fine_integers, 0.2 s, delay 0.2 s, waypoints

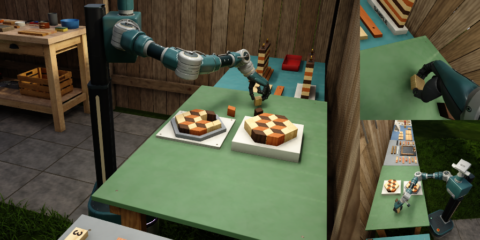R 688 -124 39, 0 1 -100, 100 0 0, 30, tips 15 25 124, 23 71 125, 6 70 125, -10 40 63, -21 39 57. Base. Camera 298 -1746 650, 1 91 -41, 100 0 1
68811,-12441,3907,-22197,-22174,-92,3036,1536,2514,12388,2349,7061,12526,626,7038,12479,-1007,4015,6347,-2094,3944,5718,0,0,0

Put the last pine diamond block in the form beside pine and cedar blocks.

67151,-14278,8540,-22381,-21998,-104,1558,1612,3400,12220,2281,6457,12412,625,6434,12308,-997,4011,5857,-2070,3952,5332,-11,-34,1
